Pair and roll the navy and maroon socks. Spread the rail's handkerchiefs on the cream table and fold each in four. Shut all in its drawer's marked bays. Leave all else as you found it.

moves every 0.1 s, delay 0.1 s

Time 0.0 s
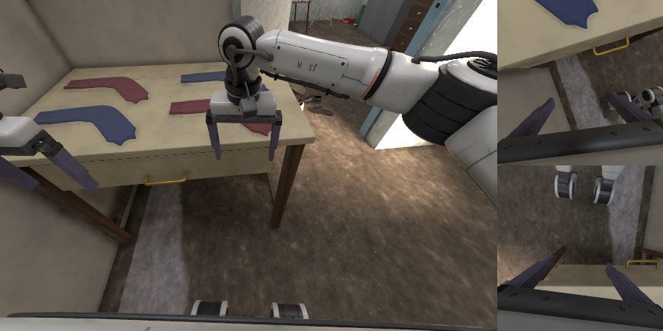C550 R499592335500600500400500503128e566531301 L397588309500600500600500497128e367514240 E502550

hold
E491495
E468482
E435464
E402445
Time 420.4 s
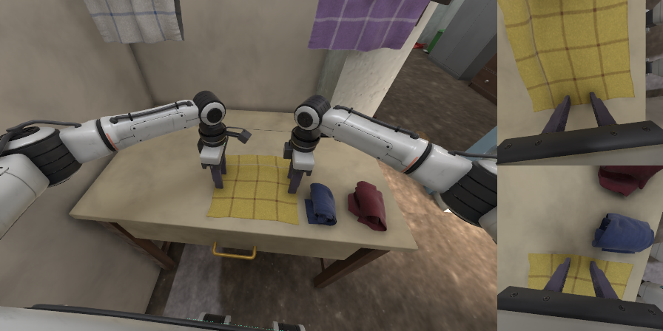C549 R537624338500600500488500401048e591558286 L479624343500600500489500401048e416554302 E506549

R500503500
L500503500
R500503500
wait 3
R500504500500499500490 L500504500500500499490
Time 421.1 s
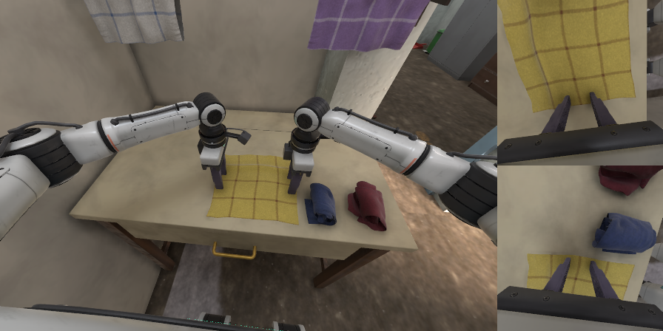C549 R537625338500600500488500401048e591558286 L479625344500600500489500401048e416554302 E506549

R500504500500499500490 L500504500500500499490
R500504500500500500490 L500504500500500500490
hold
hold
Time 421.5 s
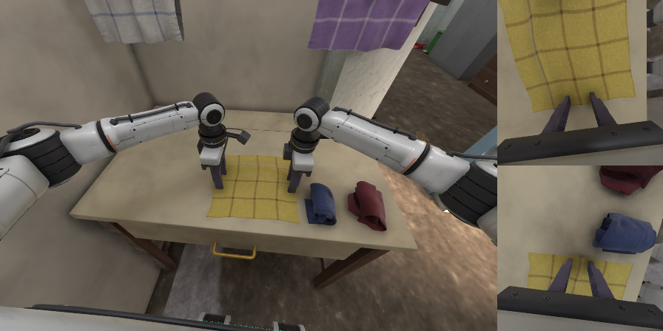C549 R537625339500600500489500401038e590558286 L479625344500600500489500401048e416554302 E506549

hold
R500504500500500500490 L500504500500500500490
R500504500500500500490 L500504500500500500490
R500504500500500500490 L500504500500500500490
hold
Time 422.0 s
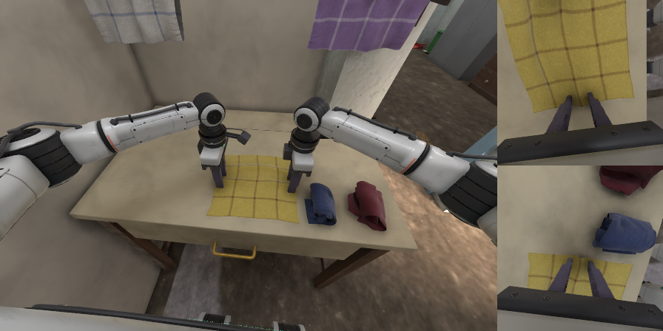C549 R536625339500600500489500401029e590558286 L479625344500600500489500401038e416554302 E506549

R501504500500500500503
L500504500500500500503
R501504500500500500494 L500504500500500500493
hold
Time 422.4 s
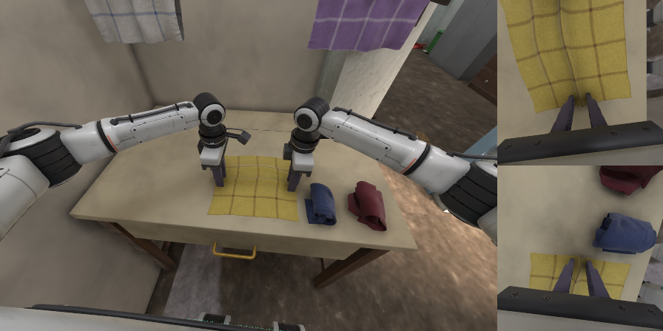C549 R536625339500600500489500401031e591558286 L479625344500600500488500401028e416554302 E506549

hold
L500504500500500500490
hold
hold
R501504500500501500490 L499504501500500500492
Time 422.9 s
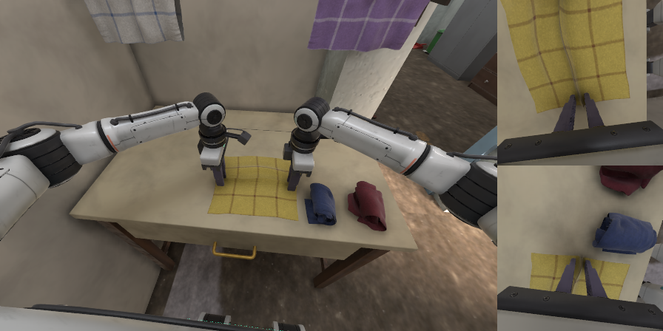C549 R536625339500600500489500401023e591558286 L479625344500600500488500401021e416554302 E506549

R501504500500501500490
R501504501500500500503
hold
R501504500500500500495 L500504500500500500493
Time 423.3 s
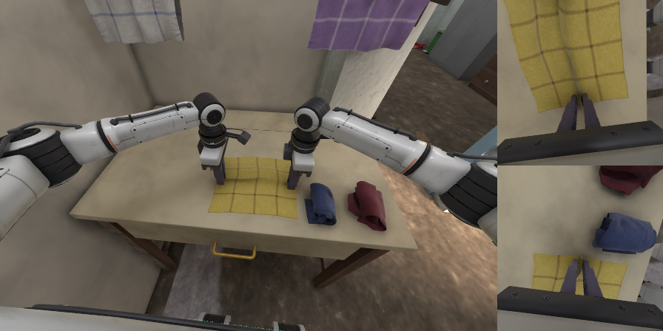C549 R536625339500600500489500401013e591559286 L479625344500600500488500401014e416554302 E506549

L499504500500500500493
R501504500500500500495 L499505501500500500504
hold
hold
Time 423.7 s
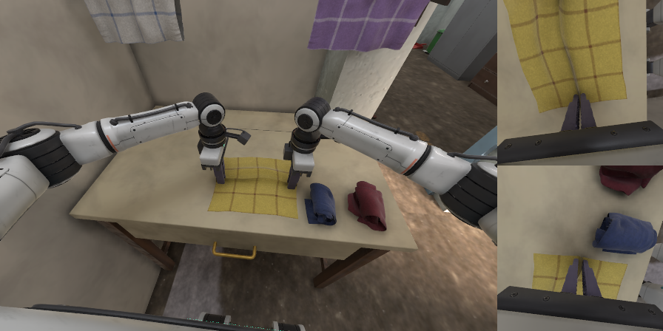C549 R537625339500600501489501401007e591559286 L479625344500600500488500401006e416555302 E506549

hold
R500504500499500500495 L500505500500500500495
hold
hold
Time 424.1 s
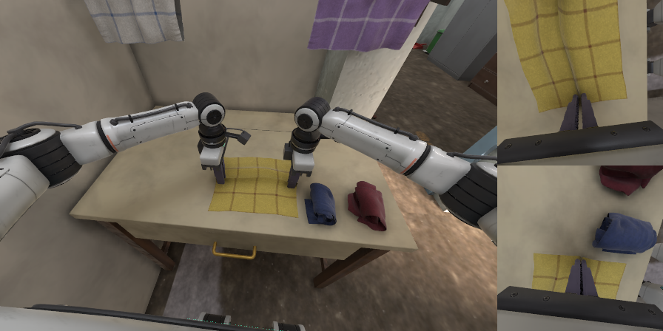C549 R536625339500600500489500401002e591559286 L479625344500600501488501401008e416555302 E506549

hold
hold
R500504500500500500500
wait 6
R501498500500500500500 L499499500
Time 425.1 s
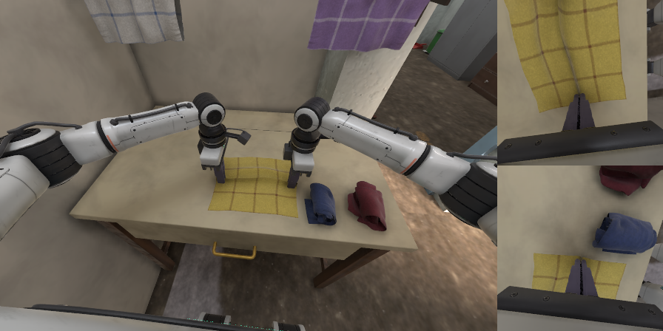C549 R536625339500600500489500401002e591559286 L479625344500600501488501401002e416555302 E506549

R501492500 L499492500500499500500
R501485500501500500500 L499485501
R500480499 L499481501501500500500
R501478499501500499500 L499479501501500500500
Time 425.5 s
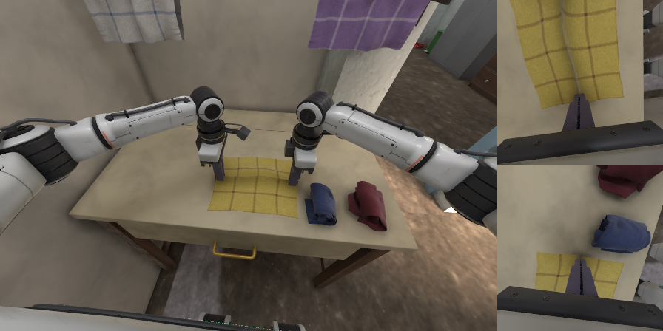C549 R537621338500600501489501401002e592557286 L479621344500600501489501401002e415553302 E506549

R501478500502501499500 L500477501501500500500
R501476501502501499500 L499476502502500500500
R501474502503500500500 L499475503503500500500
R501473504504500500500 L499472505504500500500
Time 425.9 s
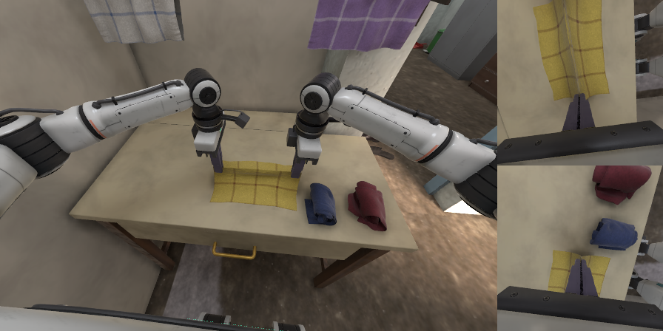C549 R537610338501600504489505401002e593553287 L479610344501600504489504401002e414549303 E506549

R501472506505500499500e503485502 L500471507505500500500
R502473508505500499500e502483502 L500473508506500500500e497484502
R502475509505500499500 L500476510505499500500
R502479510505500499500 L501480511505500500500
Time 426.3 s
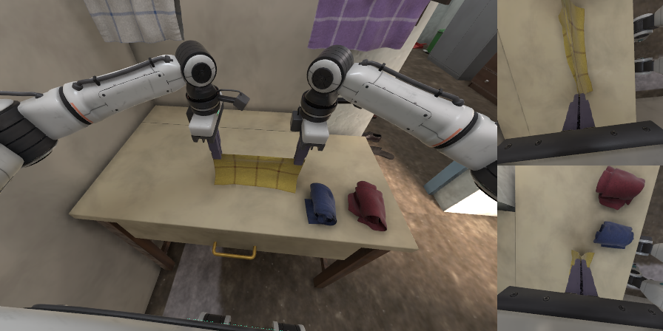C549 R538598341501599512489512401002e594547287 L479598347501599512489512401002e413543303 E506549

R502485512506500499500 L501485513506500500500
R502490516508500499500 L501489516508500499500
R503492519509500499500 L501492519509500499500
R503495519508500499500 L501496519508500499500
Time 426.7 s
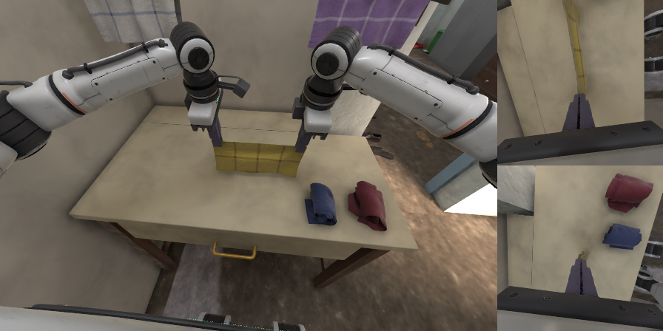C549 R538591347502597522489522403002e595543288 L480591354503598522489522403002e413539304 E506549

R503497517507500499500 L501498517507500500500
R502499510505500499500 L500499511505500500500
L500500504
R501501501
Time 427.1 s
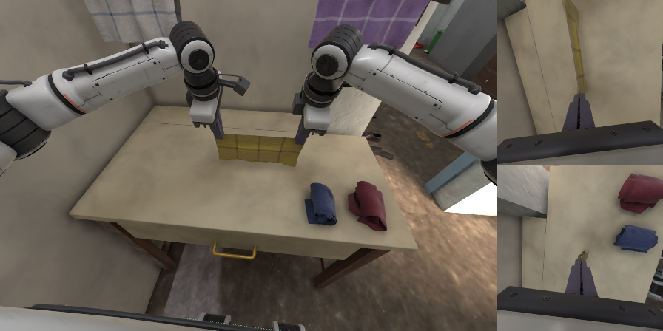C549 R539590353503595531489531405002e595543288 L480590360504595530489530405002e413539304 E506549

hold
hold
hold
hold
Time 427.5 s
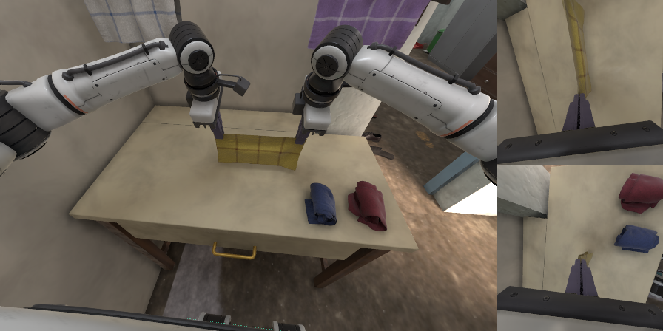C549 R539590353503595531489531405002e595543288 L480590360504595530489531405002e413539303 E506549

hold
hold
hold
L499501500
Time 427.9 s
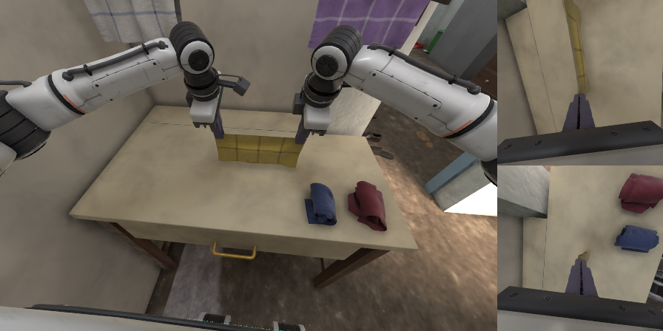C549 R539590353503595531489531405002e595543288 L480590360504595530489531405002e413539303 E506549

hold
hold
hold
hold
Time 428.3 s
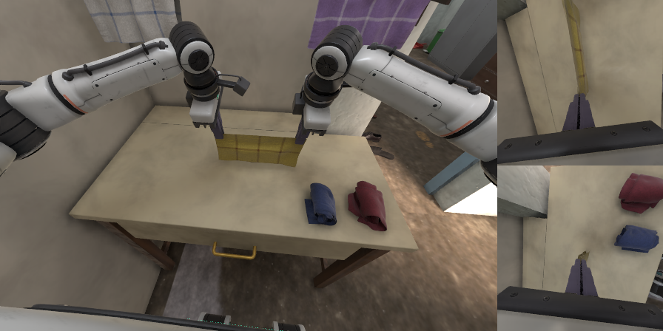C549 R539590353503595531489531405002e595543288 L480590360504595530489531405002e413539303 E506549

hold
hold
hold
hold
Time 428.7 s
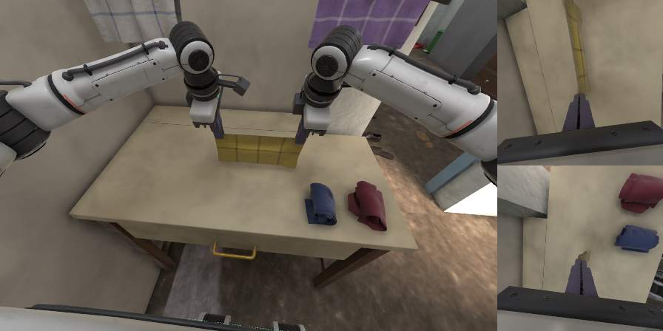C549 R539590353503595531489531405002e595543288 L480590360504595530489531405002e413539303 E506549

hold
hold
hold
hold
